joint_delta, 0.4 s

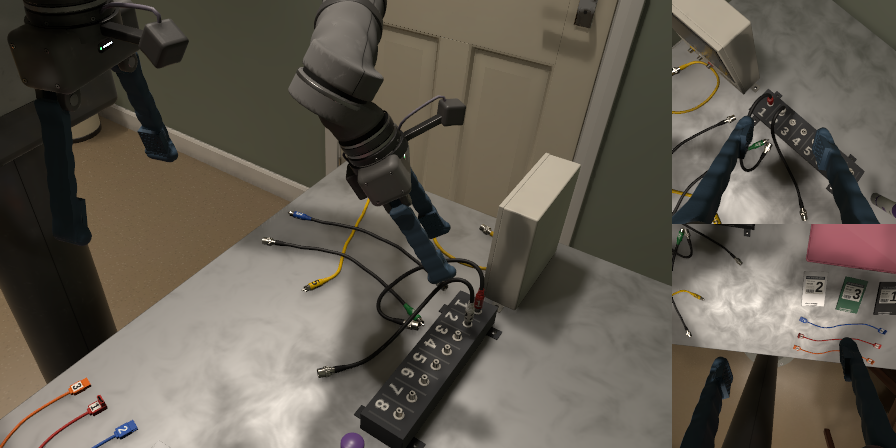R joints 115 37 -90 117 -103 116 -147, 400 -115 339, 0 0 -100, 16 -99 0, 124. L joints 100 27 -107 99 -143 96 -107, 633 139 170, 46 21 -86, 42 -91 1, 70. Camera 803 -422 660, -38 68 -62, 87 49 0

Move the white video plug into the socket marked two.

L506498501499510507491499
